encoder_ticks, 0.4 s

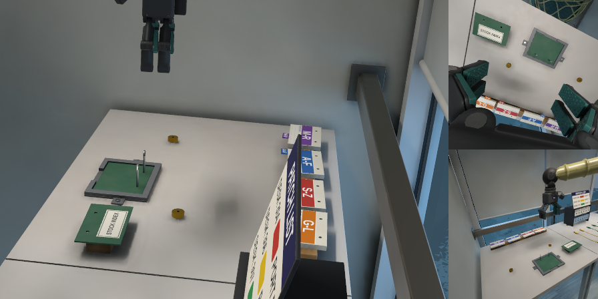R joints 152 40 50 110 -47 -84 51, 609 -184 292, 0 0 -100, 0 100 0, 112. Torso joints 447. Base. Camera 698 -1527 698, 3 92 -39, 100 -1 6
3781,2508,2612,3303,1514,1094,2624,112,447,0,0,2048

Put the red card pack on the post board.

3796,2490,2577,3331,1524,1140,2752,112,447,0,0,2048
